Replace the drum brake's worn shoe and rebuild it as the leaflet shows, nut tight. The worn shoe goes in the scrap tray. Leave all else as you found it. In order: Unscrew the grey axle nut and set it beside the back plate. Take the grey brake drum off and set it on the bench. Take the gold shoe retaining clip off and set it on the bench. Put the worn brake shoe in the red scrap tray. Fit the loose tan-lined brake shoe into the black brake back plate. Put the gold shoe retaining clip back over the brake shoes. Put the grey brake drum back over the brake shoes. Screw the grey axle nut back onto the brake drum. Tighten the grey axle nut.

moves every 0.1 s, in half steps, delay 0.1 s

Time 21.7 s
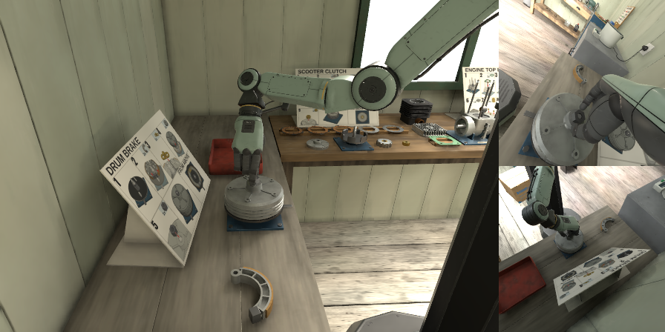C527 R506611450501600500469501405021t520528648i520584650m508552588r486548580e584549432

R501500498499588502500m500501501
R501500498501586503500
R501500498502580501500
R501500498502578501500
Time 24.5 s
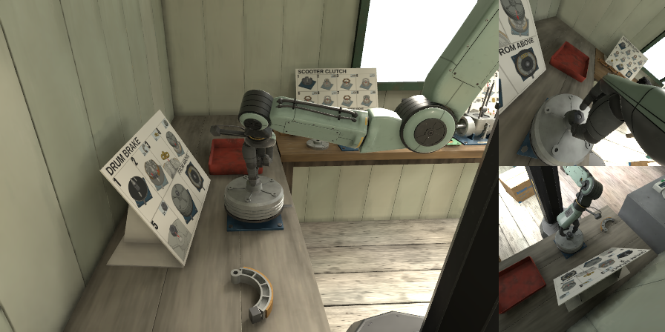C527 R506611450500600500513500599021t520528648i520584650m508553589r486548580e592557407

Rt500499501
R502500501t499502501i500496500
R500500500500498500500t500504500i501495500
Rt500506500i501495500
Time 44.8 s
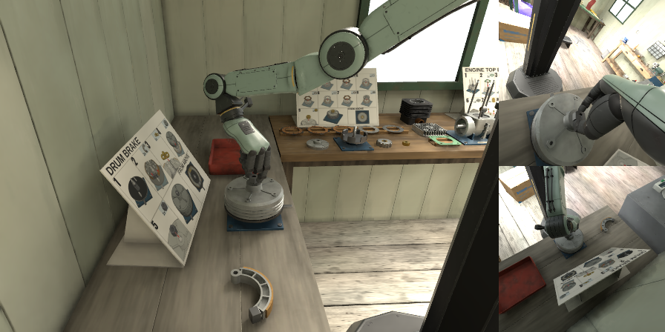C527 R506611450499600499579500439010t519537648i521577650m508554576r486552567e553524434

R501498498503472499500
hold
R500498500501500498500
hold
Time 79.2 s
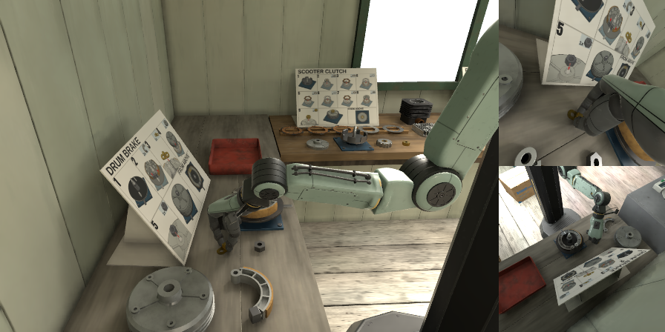C527 R488639412499600500428500570000t520543648i521571650m508554576r486551567e599588400

Rt502512497i502488496
Rt501505499i501495499
Rt500499500i500501500
R500502500500502500500
hold
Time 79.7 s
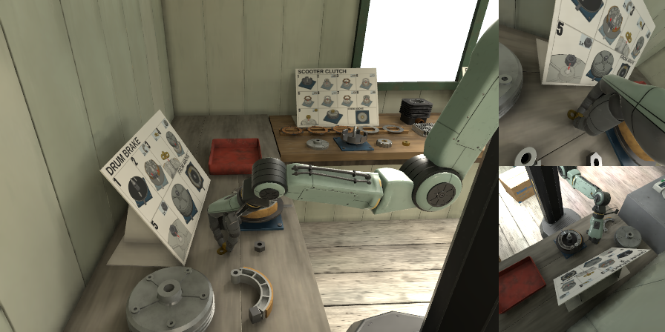C527 R488639412499600499428500570003t520542649i521572650m508554576r486551567e599588400

R500496500t500499500i500501500
R500478500t500498500i499502500
R498460503t500493500i499506500m500500502r500499502
R489456519499500502500t500491500i499509500m500498505r500499506
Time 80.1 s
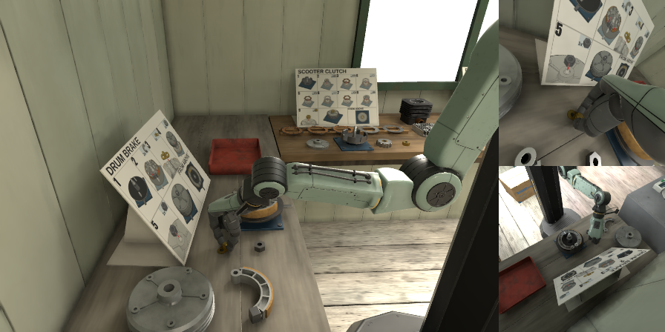C527 R488636412499600500429500570005t519540649i521573650m508554576r486551567e598587400

R482462540496500502500t500492500m500499509r500497508
R482460568490502510500m500500506r500498508
R488456590483504518500m500500503r500499506
R499456603478506522500m500500503
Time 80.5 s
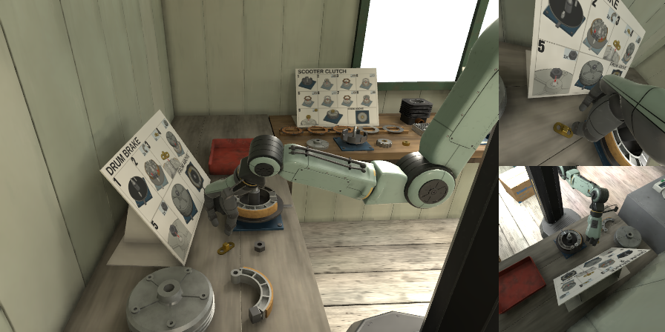C527 R484627423494600494430500571018t519531649i520582650m508553584r487548577e597587405

R507460605476508526500r500500502
R515466607473508531500m500500503
R522474607472510533500m500500503
R532486601471510534500
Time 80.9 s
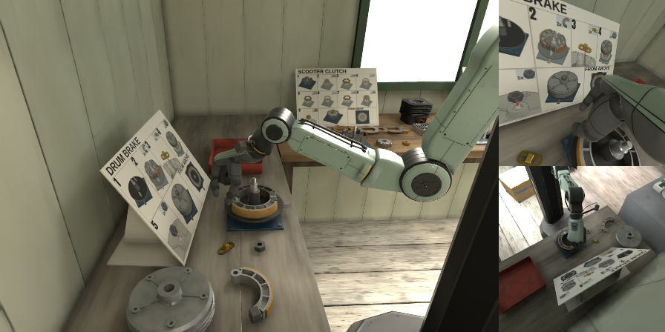C527 R485619445473593475433501575018t519531649i520582650m508552587r487548579e603588412

R540494596472510537500
R548510573476510535500
R550524545480508528500
R543536513488506516500
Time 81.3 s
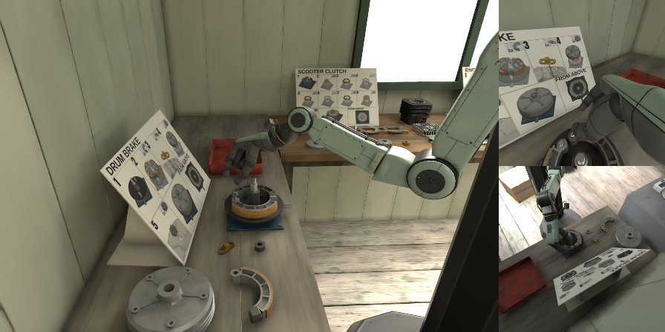C527 R493618463449577460438500579018t519531649i520582650m508552589r487548579e613590413

R527538493495504509500
R513542489
R505542496
R500528500
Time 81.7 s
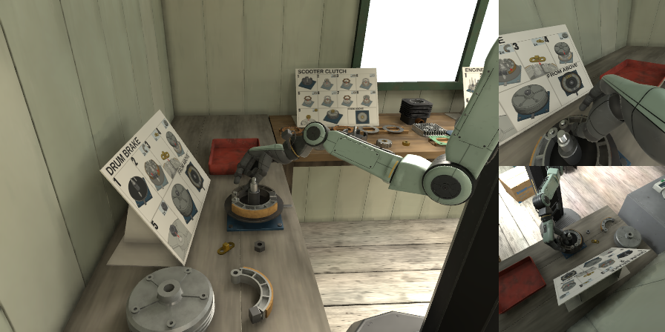C527 R498626463444572459440500580018t519531649i520582650m508552589r487548579e618591410

hold
hold
R501500498
hold
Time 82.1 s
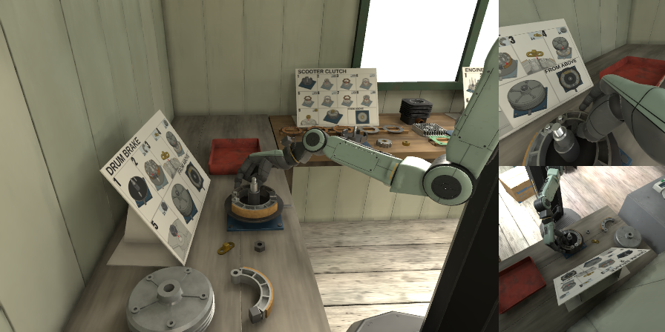C527 R498629463444572459440500580018t519531649i520582650m508552589r487548579e618591410

hold
Rt500503500i500496500
Rt500505500i500494500
Ri500494500
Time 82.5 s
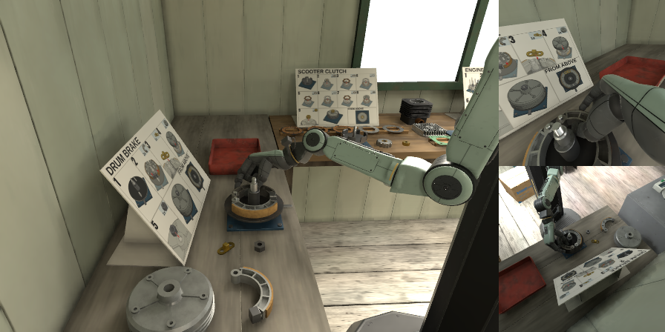C527 R498629463444572459440500580014t519533649i520579650m508552589r487548579e618591410

Rt500504500i501494500
Rt500504500i501494500
Rt500501500i500499499
Rt501505498i501492497r500500499
Rt501513496i502485495m500500496r500500497
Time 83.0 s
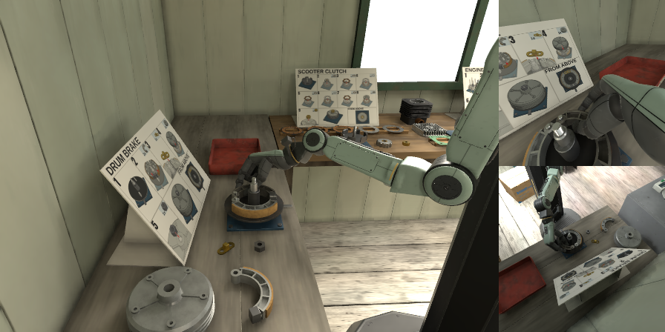C527 R498629463444572459440500580009t519536649i521575650m508553589r487548579e618591410

Rt502520494i504479493r500500496
Rm500500496
Rm500500496r500500497
R500498500500498500500m500500496r500500497
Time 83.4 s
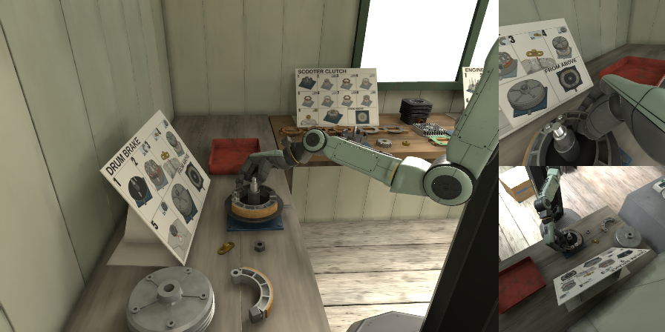C527 R498629463444572459440500580007t520537648i522574650m508553585r487548575e618591410

Rm500500496r500500497
R500494500m500500496r500501497
R501488498
R501480498m500500497r500501497
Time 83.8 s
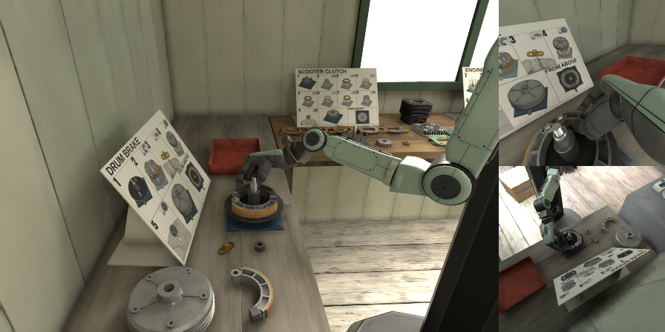C527 R498628463445572458440500580007t520537648i522573650m508553579r487549572e618591410

R501476498
R501472498500500500500m500501498r500501497
R501472498
R500472500
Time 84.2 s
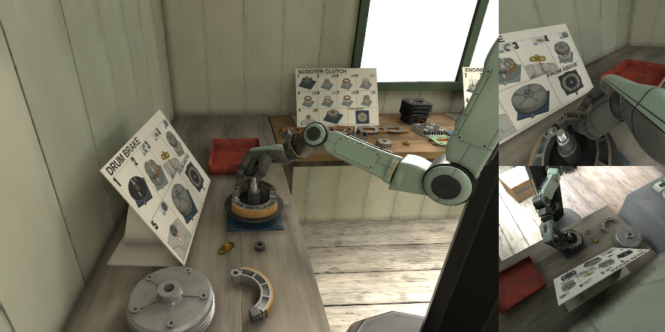C527 R498623463444572459440500580007t519537648i522573650m508553577r486550568e618591410

R500478500t503519494i502481494r500501499
R500486500
hold
hold
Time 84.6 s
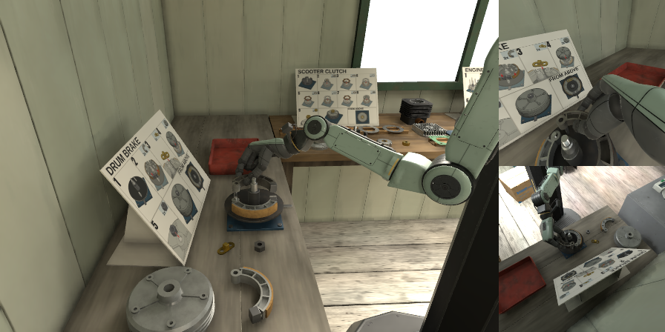C527 R498619463444572458440500580008t519537648i522573650m508554576r486551567e617591410

hold
R499482511500502500500
R497464526498504499500
R493458553499510497500t505519494m500500499
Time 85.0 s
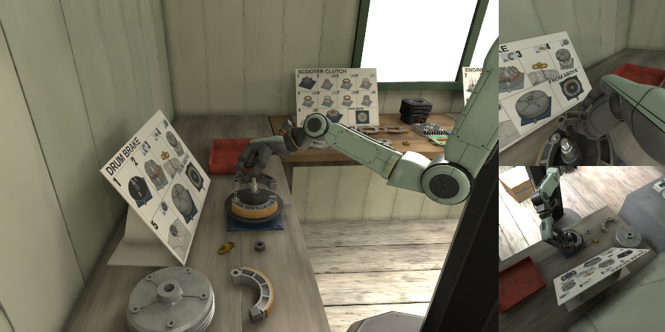C527 R498615465444572459441500581008t519537648i522573650m508554576r486551567e616591412

R488462581501516498500
R485468595501518498500
R486476598499518497500
R485482600499518497500
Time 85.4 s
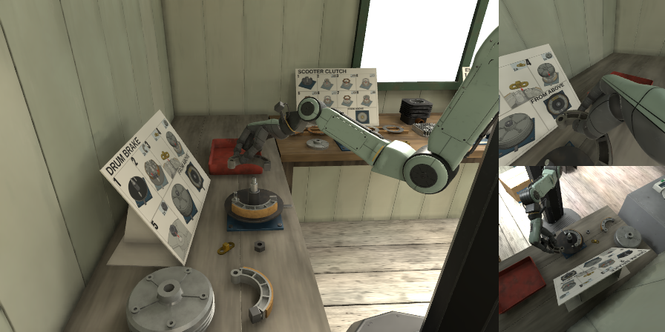C527 R495609482441572465450501587008t520537648i522573650m508554575r486551567e610589419

R486488602501520498500
R486494602501520498500
R487502600500520496500
R486512598502520497500
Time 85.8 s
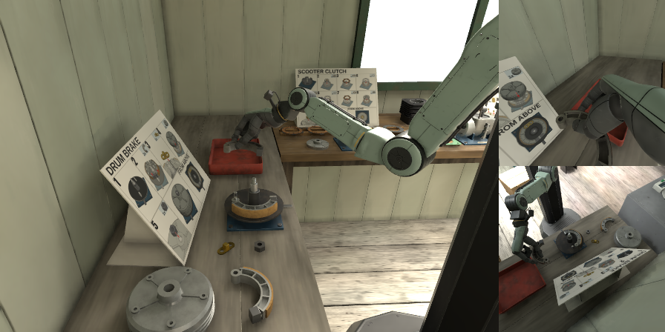C527 R491608508437573474464503593008t520537648i522573650m508554575r486551567e599582433

R486524598501520498500
R487540592501518498500
R489552584501516498500
R492564562501514498500
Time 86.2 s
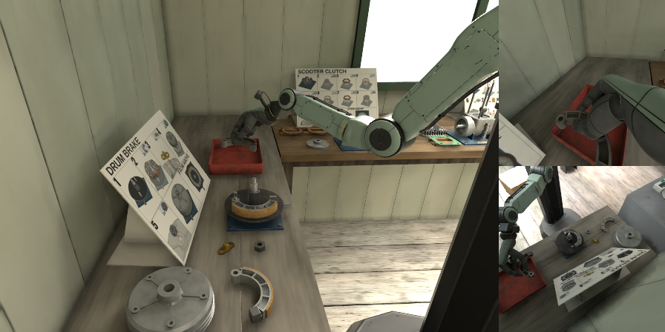C527 R488616529435574481476504597008t520537648i522573650m508554575r486551567e591575445

R493570544501512498500
R497574530501508498500
R497570517
R501564507
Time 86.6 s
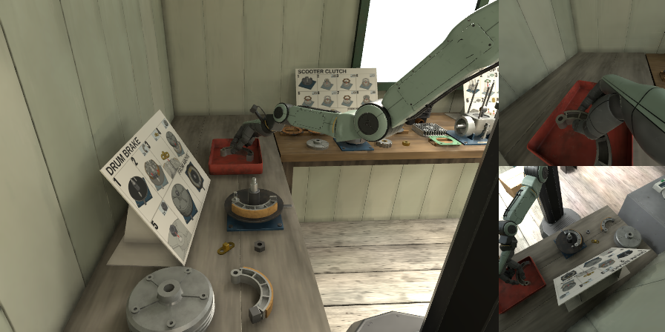C527 R487629536435574484481504598008t520537648i522573650m508554575r486551567e587570451

R501546503
R501528498501502498500
R501512498
hold
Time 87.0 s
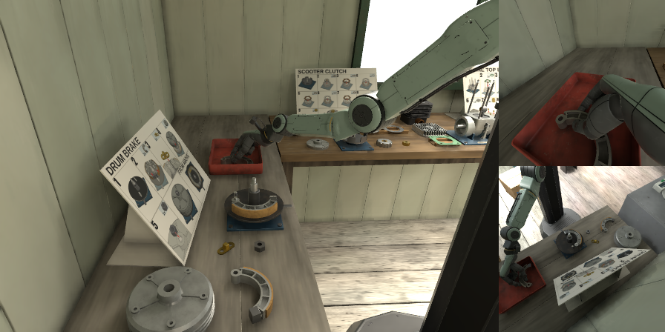C527 R486638537435574485482504598008t520537648i522573650m508554575r486551567e584566455

hold
hold
Rt502512497i501489497
Rt500502500i500498500
Rt500499500i500501500
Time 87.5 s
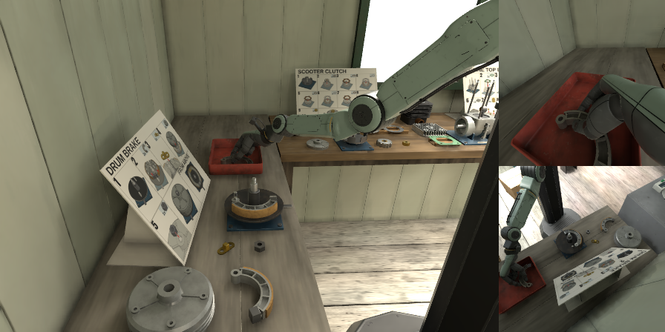C527 R487638537435575485482504598009t520536649i521574650m508554575r486551567e584565455

R500502500500502500500
Rt500500499i500501499
R498496499500500500500t500500499i500501500
R498478499t500497500i499504500
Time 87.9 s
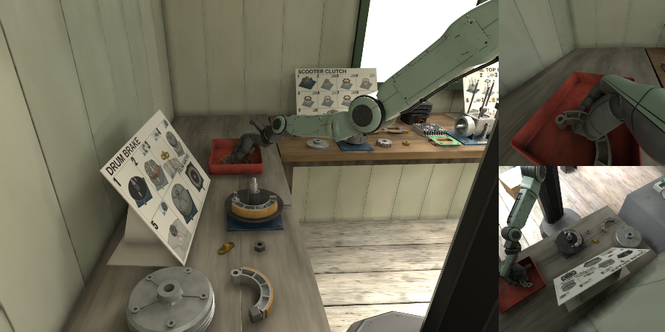C527 R486638537435575486483504598011t520534648i521576650m508554575r486551567e584566454

R499458497t500493500i499508500m500499506r500498505
R503450483500502500500i499507500m500498509r500497507
R503450470500504500500t499497500i499504500m500498509r500498509
R506458453500506500500t499500500m499500507r500499507
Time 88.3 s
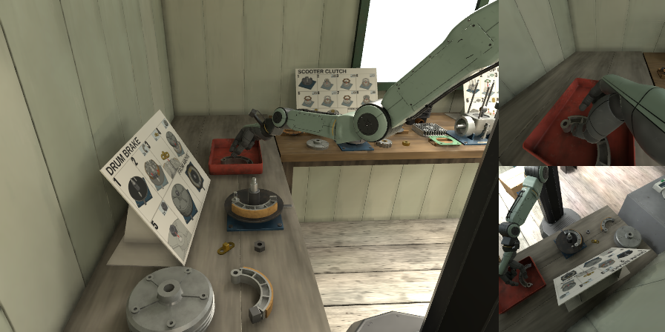C527 R487629535435575487484503599020t520528648i520583650m508552582r487549573e587570450

R507464439500508500500m500500503r500500505
R508468429500508500500t500501500m500500503r500500503
R510466418499510502500m500501503
R510468406497512501500
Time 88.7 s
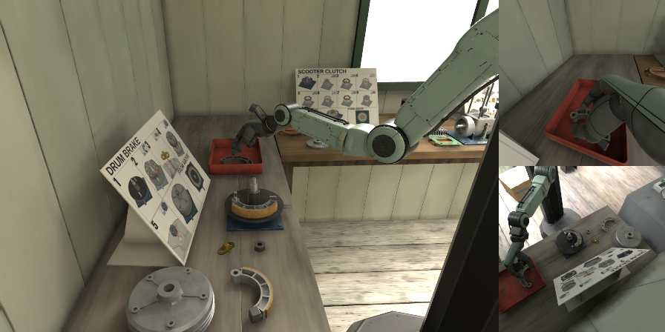C527 R489620519434575492492503600019t519529648i520583650m508552588r487548579e595581434

R510470398498512499500
R512472394498512499500
R512476394498512499500
R510478393498514499500
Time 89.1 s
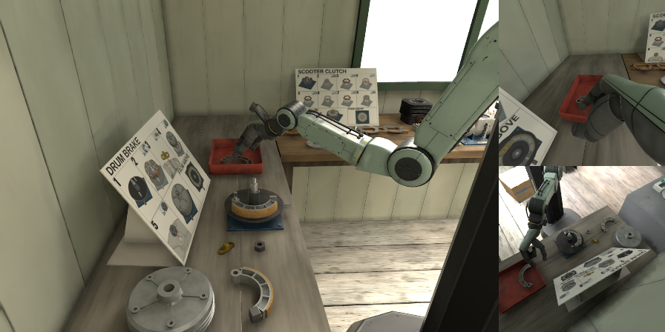C527 R492614497434575499502504600020t519529648i520583650m508553589r487548579e603587419

R511480391498514499500
R511482391498512499500
R511484391498512499500
R511484391498514499500
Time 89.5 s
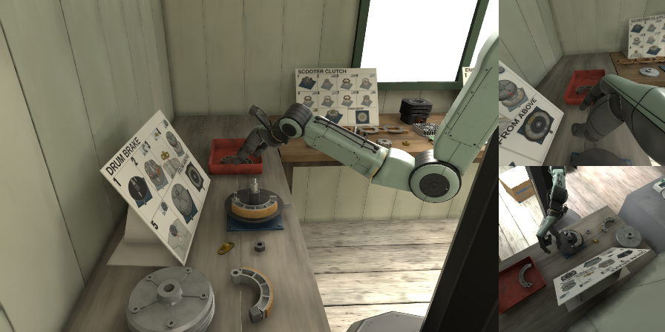C527 R496609474434575506514504599020t519529648i520583650m508553589r487548579e610590409

R511486391497514498500
R509490390497512498500
R509492390498512499500
R511494391498514499500
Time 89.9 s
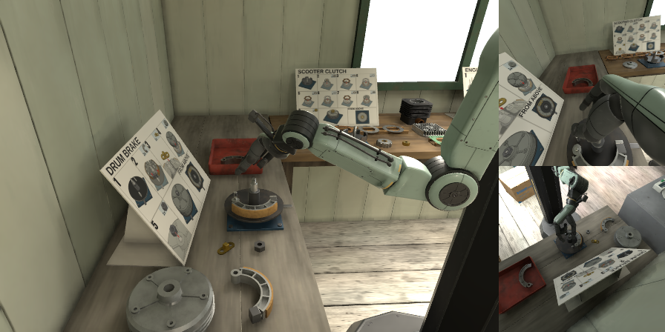C527 R498606453435575512523505597020t519529648i520583650m508553589r487548579e612590405

R512498390497514498500
R509500390497512498500
R509502390497512498500
R510506389497514498500
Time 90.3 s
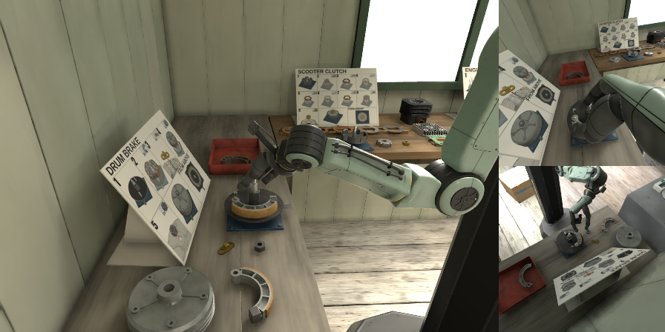C527 R502605427437575519536506593020t519529648i520583650m508553589r487548579e610590399

R510510389498514499500
R509516390498514499500
R509524392497512498500
R509532395498512496500
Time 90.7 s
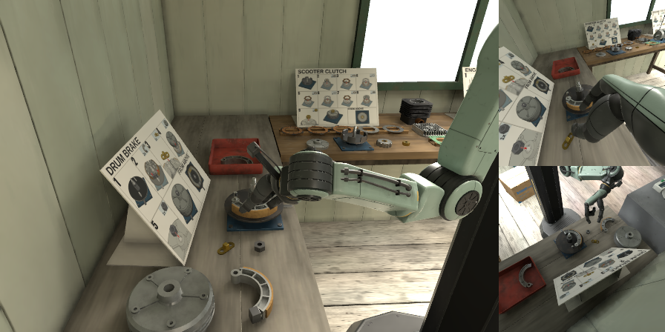C527 R505608404439575526546506589020t519529648i520583650m508553589r487548579e604589392

R511546400498512496500
R510560409497510498500
R508570433497508498500
R504572461
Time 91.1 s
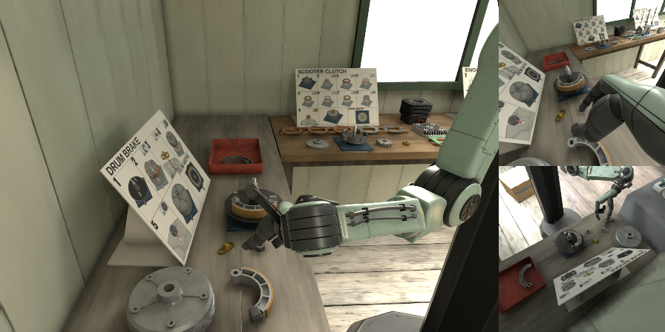C527 R507618387442575531553507585020t519529648i520583650m508553589r487548579e600587386

R501550482
R500520496497500498500
hold
hold
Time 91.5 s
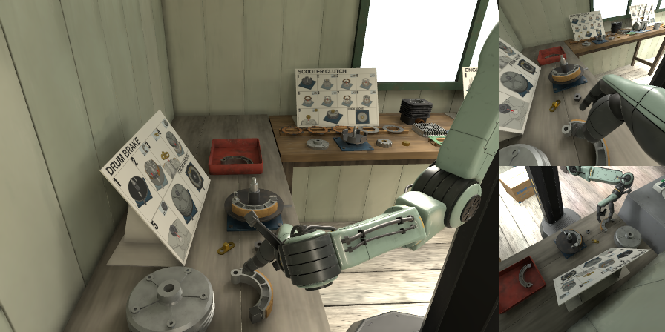C527 R507626383443576531555507584020t519529648i520583650m508553589r487548579e599586384

R500520500
R498540499
R498544499
R500536500
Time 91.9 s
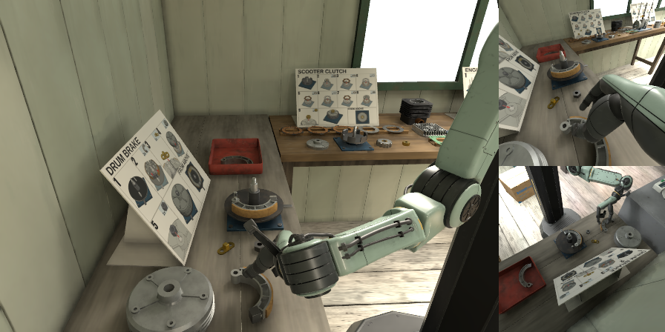C527 R507633383443576531554507584020t519529648i520583650m508553589r487548579e598586384

R502532501
R503530499
R501520498
hold
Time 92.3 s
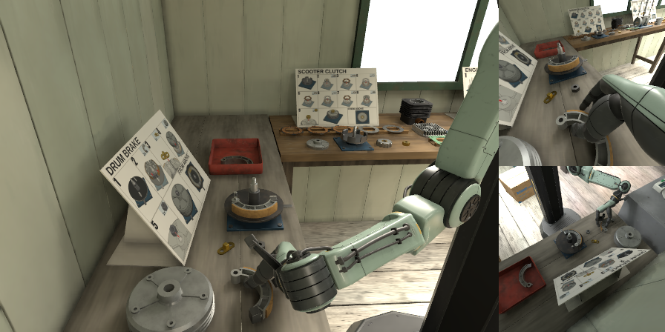C527 R507639383443576531554507584020t519529648i520583650m508553589r487548579e598586383

hold
hold
Rt500503500i500496500
Rt500504500i500494500
Ri501494500
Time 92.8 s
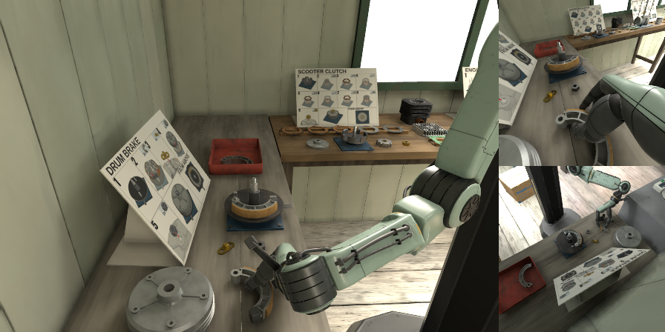C527 R507639383443577530554507584016t520532648i520580650m508553589r487548579e598586383

Rt500503500i501494500
Rt500503500i501494500
Rt500503500i500498499
Rt500503499i500494498
Rt501512497i502486496m500500497r500500497
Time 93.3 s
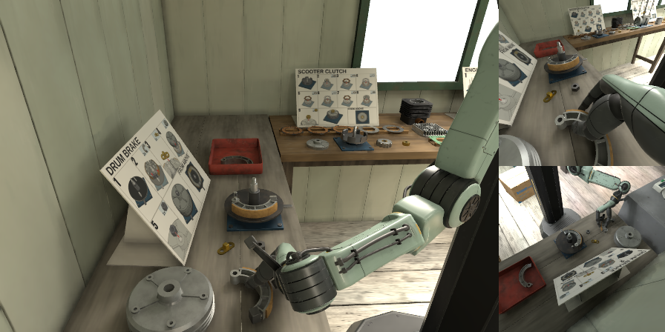C527 R507639383443577530554507584012t520534649i521576650m508553590r487548579e598586383

Rt502520494i504479493m500499496r500500496
Rt502522493i504478492
Rt502523493i503478492m500500496r500500497
Rm500500496r500500497
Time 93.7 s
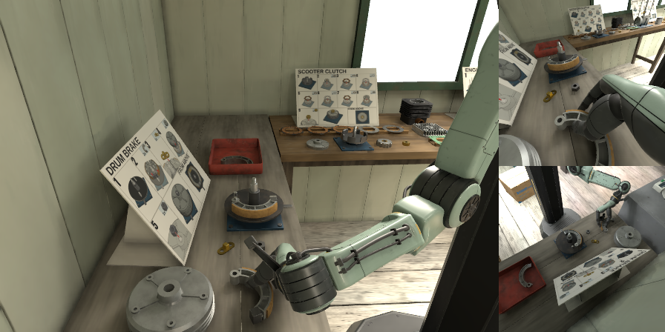C527 R507639383443577530554507584009t519535648i521574650m508552585r487548575e598586383

R500484504500498500500m500500496r500500497
R500460509500496500500m500500496r500501497
R498442524500490500500m500500496r500501497
R497432546500480500500
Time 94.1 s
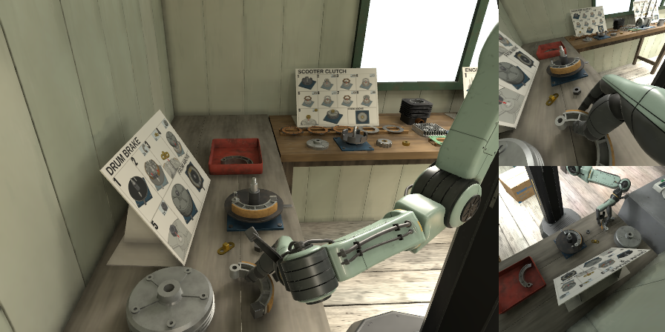C527 R507632386442577528551507586009t519535648i521574650m508552580r487549571e601587386

R495432566500472500500t504522493m500500497r500501497
R492434583502468501500
R491436592501462503500m500501498r500501498
R492442595501460503500
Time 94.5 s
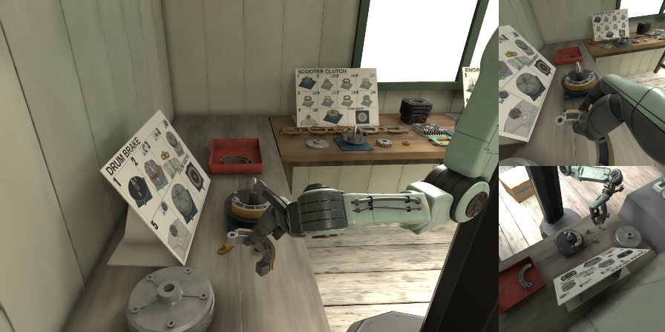C527 R505617402438577512528508596009t519535648i521574650m508553577r486550568e613591396

R492448595503460502500
R492456590503464502500
R492464583501466503500m500501499r500501499
R490470577501468503500
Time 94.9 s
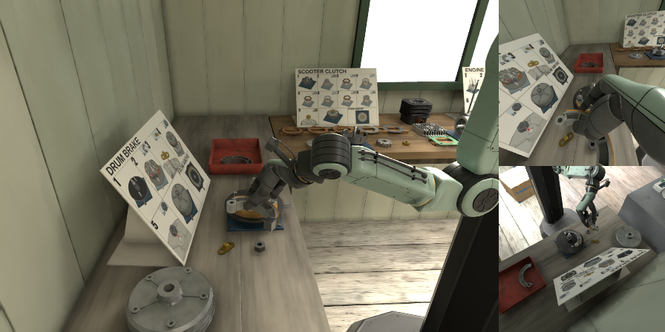C527 R503607421437577494500508600010t519535648i521574650m508554576r486551568e624592402

R491474576501470503500
R492478574502470501500
R491482573502470501500
R490488575499470502500
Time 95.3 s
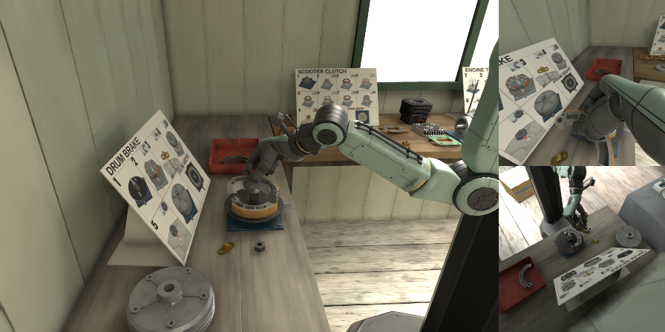C527 R501602436440577479476507597010t519535648i521574650m508554575r486552567e624592403

R490492575499470502500
R489498576500470500500
R490512582500466500500
R489528584502466501500
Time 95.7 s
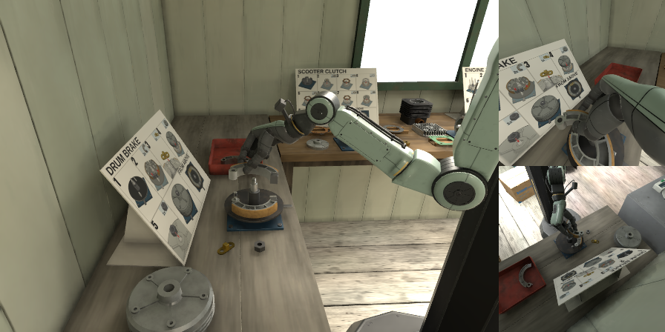C527 R499602450445577466456508589010t519535648i521574650m508554575r486552567e619591406

R491550568502474501500
R494572547500482500500
R499568522500490500500
R501550505
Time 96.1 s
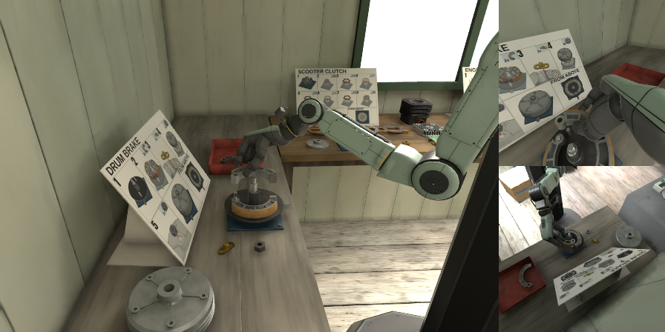C527 R498616463453576456439507579010t519535648i521574650m508554575r486552567e612590414

R501528498
hold
hold
hold
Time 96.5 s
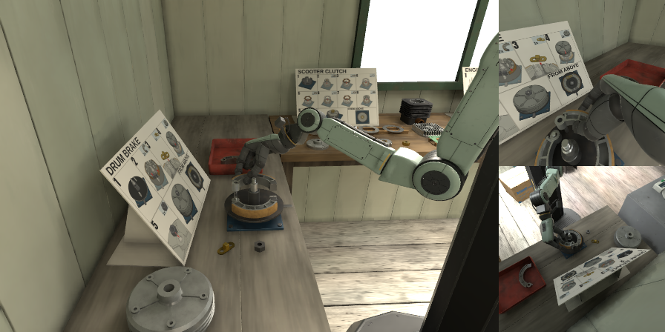C527 R498619463452577457439507579010t519535648i521574650m508554575r486552567e613590414

R502498501502506497500
R502496501503510495500
R502502501
R502508501501502498500
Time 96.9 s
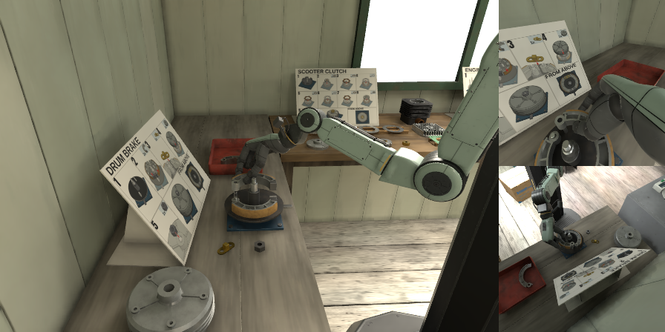C527 R498619464452578460443507582010t519535648i521574650m508554575r486552567e613590413

R500508500
hold
R500500500
hold
hold
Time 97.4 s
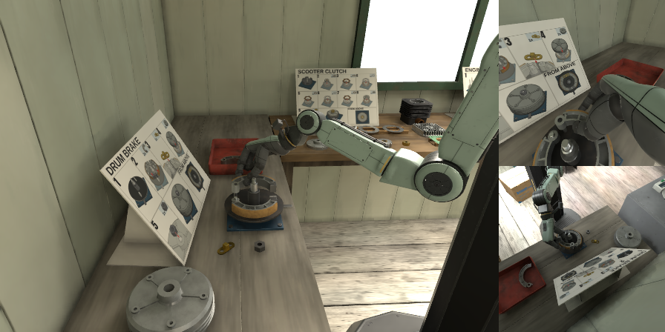C527 R498620464452578460443507582010t519535648i521574650m508554575r486552567e614590413

hold
R499498502500498500500
R499500502
R500502500
R500504500
